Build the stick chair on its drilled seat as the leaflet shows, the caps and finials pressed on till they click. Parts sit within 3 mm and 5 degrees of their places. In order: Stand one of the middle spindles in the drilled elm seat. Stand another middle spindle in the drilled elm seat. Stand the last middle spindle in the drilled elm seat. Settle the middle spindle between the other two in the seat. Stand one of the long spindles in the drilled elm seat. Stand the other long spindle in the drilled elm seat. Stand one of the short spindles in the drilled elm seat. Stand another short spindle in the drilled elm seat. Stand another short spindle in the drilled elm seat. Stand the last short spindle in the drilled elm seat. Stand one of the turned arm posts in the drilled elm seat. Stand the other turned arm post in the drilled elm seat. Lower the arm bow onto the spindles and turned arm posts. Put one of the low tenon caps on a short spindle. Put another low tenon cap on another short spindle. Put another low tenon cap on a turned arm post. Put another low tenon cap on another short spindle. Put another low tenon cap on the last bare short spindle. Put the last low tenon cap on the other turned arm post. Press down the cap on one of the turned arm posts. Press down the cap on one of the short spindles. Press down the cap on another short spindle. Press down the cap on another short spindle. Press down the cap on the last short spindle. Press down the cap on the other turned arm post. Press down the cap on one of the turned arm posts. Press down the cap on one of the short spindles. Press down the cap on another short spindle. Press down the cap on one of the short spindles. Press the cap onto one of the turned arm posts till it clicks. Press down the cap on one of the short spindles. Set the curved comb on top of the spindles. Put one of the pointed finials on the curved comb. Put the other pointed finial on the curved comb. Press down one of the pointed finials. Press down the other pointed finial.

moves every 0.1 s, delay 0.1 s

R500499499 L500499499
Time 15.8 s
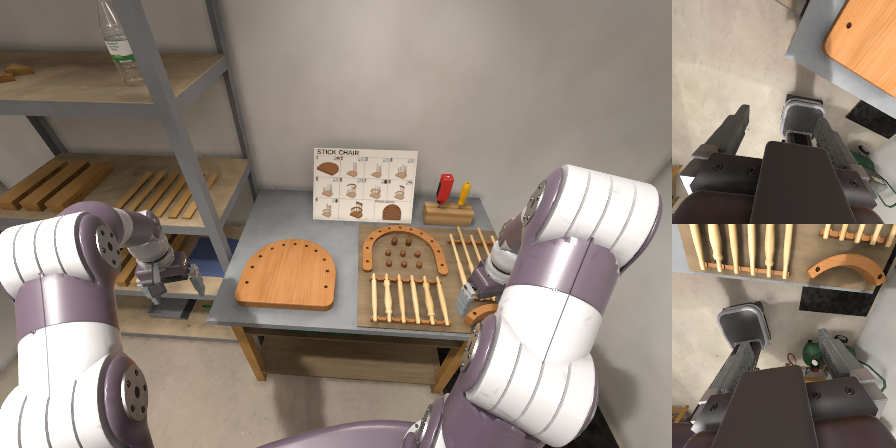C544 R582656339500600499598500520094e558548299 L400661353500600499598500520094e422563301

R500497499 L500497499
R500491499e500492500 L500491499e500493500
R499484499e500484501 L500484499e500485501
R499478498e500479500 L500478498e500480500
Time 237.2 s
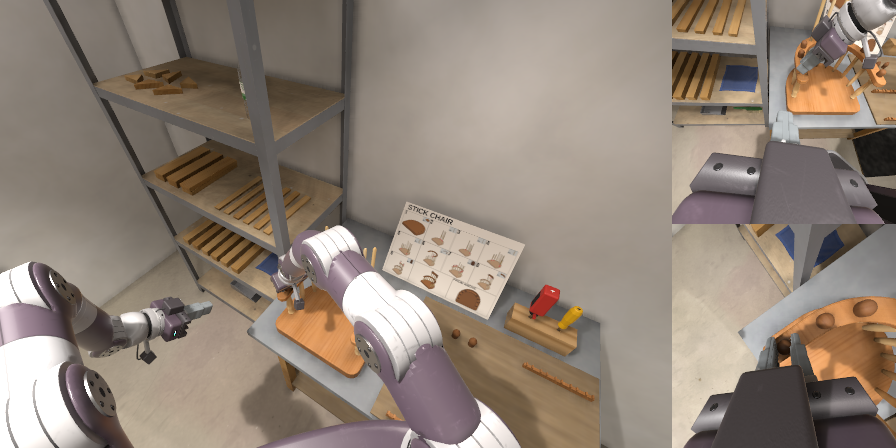C544 R459700387478591536585500553021e497595328 L415676354554557562574503433000e402579296

hold
hold
hold
R501501499500500500513
hold
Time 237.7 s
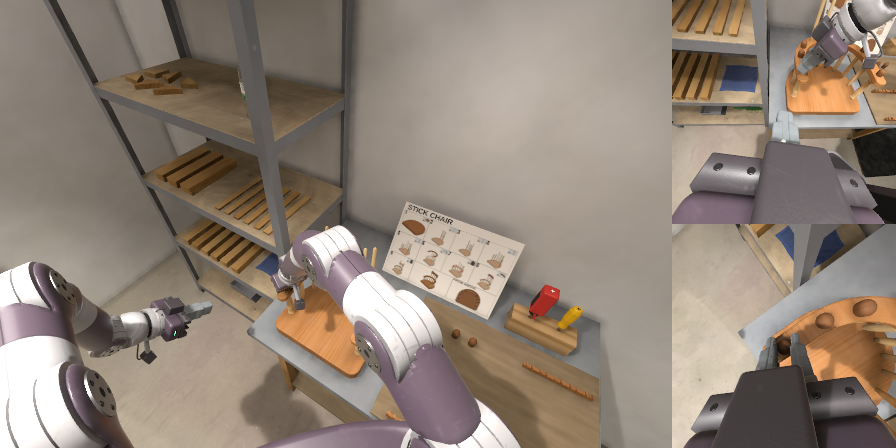C544 R459700387477591536585500553021e497595328 L415676354554557562574503433000e402580296

hold
hold
R502495498
R501490498
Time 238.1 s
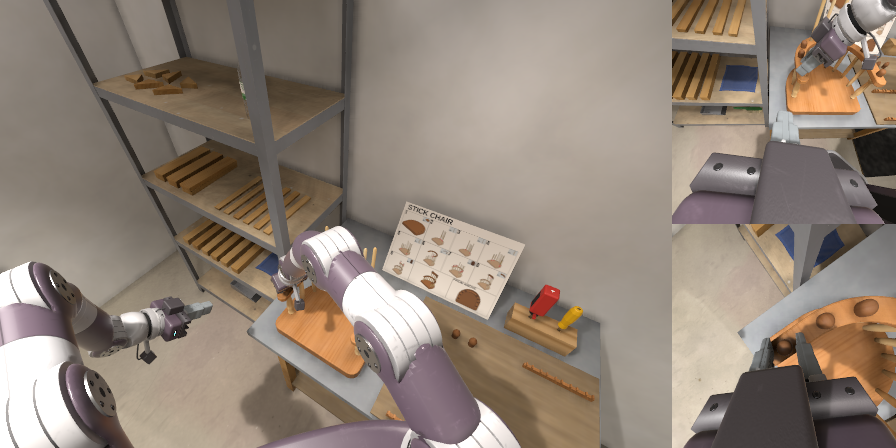C544 R459701387478591536585500553034e497596328 L415676354554557562574503433000e402580296

R503484503
R507481509500502500500
R513484517500504500500
R518492526500505500500
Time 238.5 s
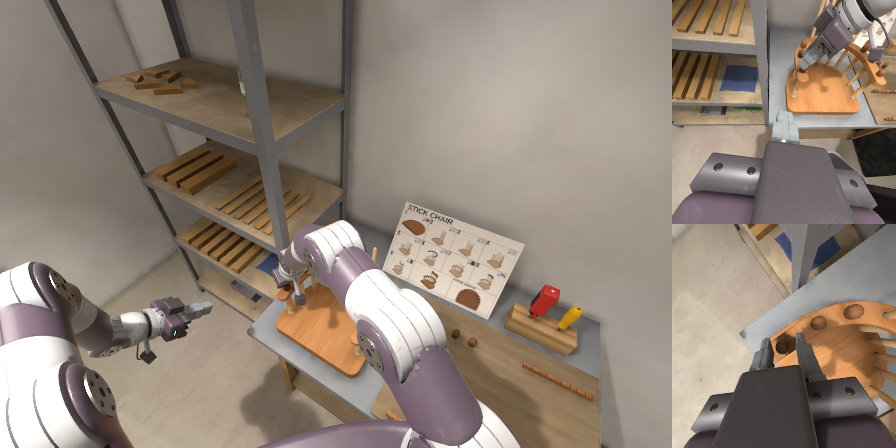C544 R461695389478590536585500552034e498591328 L415676354554557562574503433000e402580296

R519502528500506500500
R515512522500505500500
R509516512
R504514503
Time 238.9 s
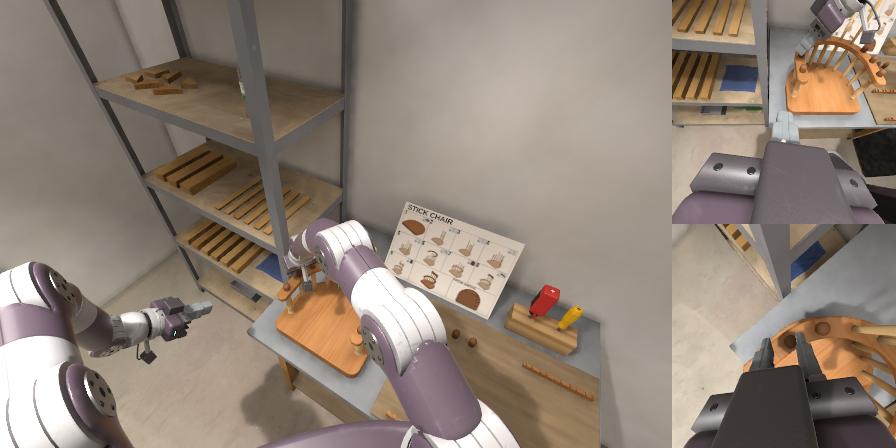C544 R467695400481591537589500545034e502597332 L415676354554557562574503433000e401580296

R502509499
hold
hold
hold
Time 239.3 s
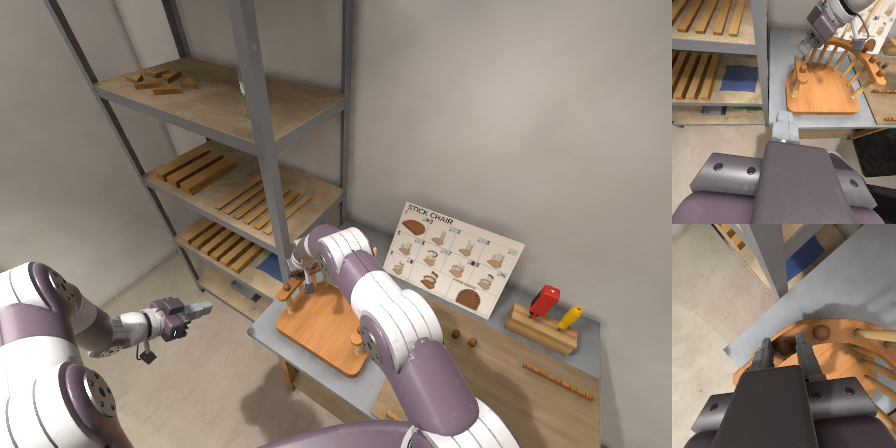C544 R468700401481591538589500545034e503601333 L415676354554557562574503433000e402579296

R501499500
hold
hold
R501499499500500500466
hold
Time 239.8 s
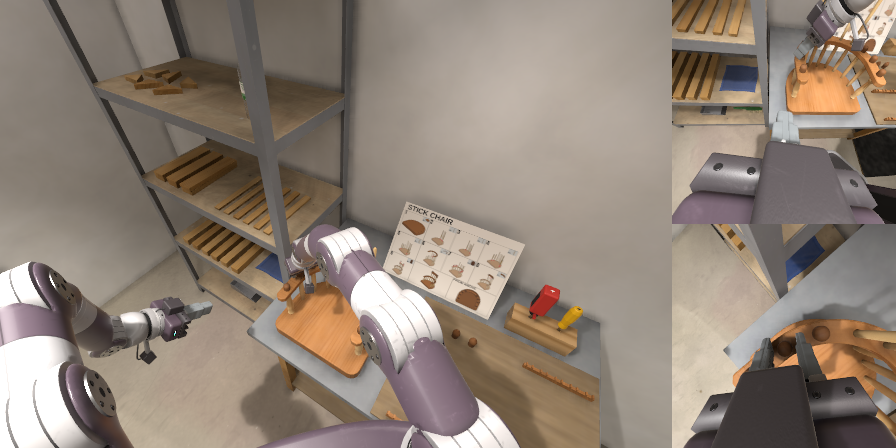C544 R468700401481591538589500545034e503601333 L415676354554557562574503433000e402580296

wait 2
R501498499
R501497499
R501495499
R502494499
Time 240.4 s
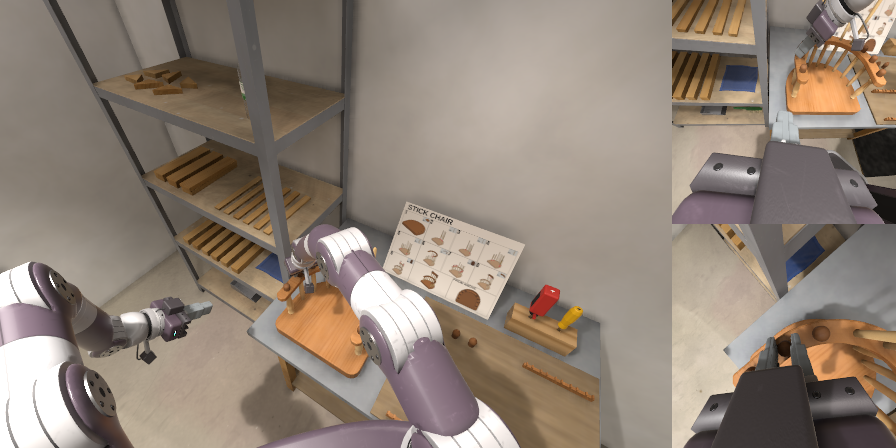C544 R468700401481591538589500545021e502601333 L415676354554557562574503433000e402580296

hold
hold
R501498499
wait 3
R501500499
R501502499
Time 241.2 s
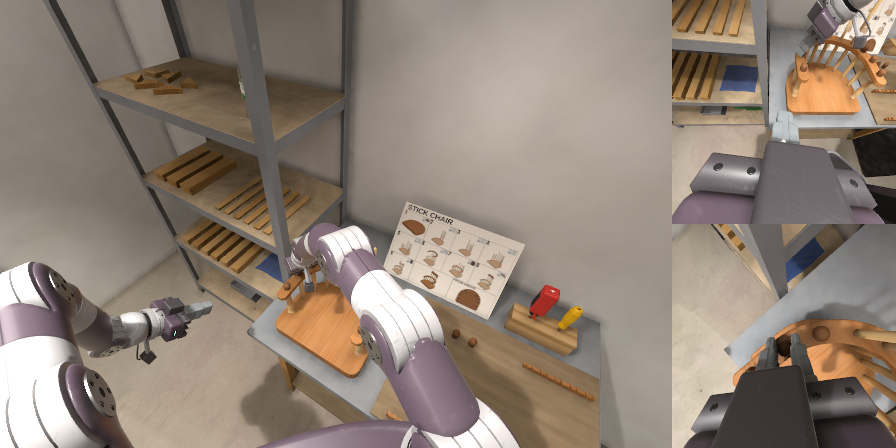C544 R468699401481591538589500545021e503600333 L415676354554557562574503433000e402579296

R501503499
R501503499
hold
hold
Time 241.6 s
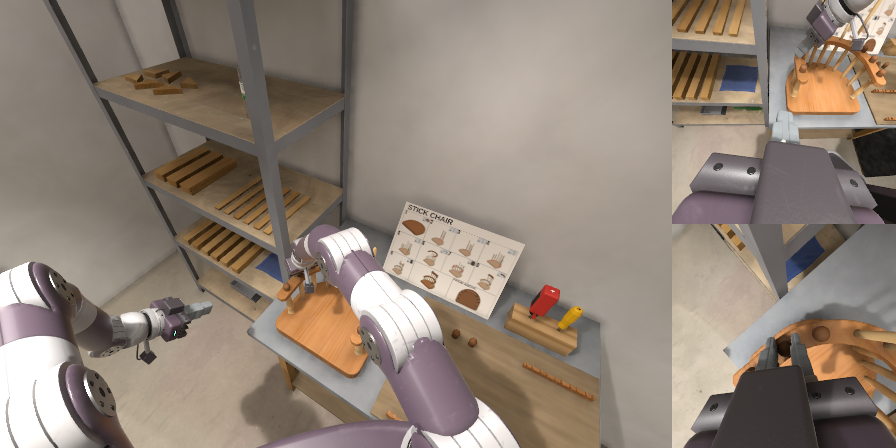C544 R468700401481591538589500545021e502601333 L415676354554557562574503433000e402579296

hold
R502501498500500500513
hold
R501499499
